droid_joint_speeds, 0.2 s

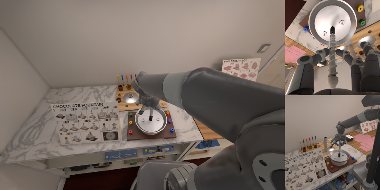R joints -18 -7 11 130 -38 55 -31, 453 119 247, 33 -18 -93, 50 87 1, 19, tips 0 -22 176, 30 94 176, 0 21 178, -30 96 176. Torso joints 770. Base. Camera 21 160 782, 70 3 -71, 4 -100 0

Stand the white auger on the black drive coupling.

[0.01, 0.01, -0.01, 0.05, 0.04, -0.10, 0.03, 0.97, 0.000, 0.000, 0.000, 0.000, 0.000, 0.000, 0.000, 0.000, 0.000, 0.000, 0.000, 0.000, 0.000, 0.000, 0.000, 0.00]
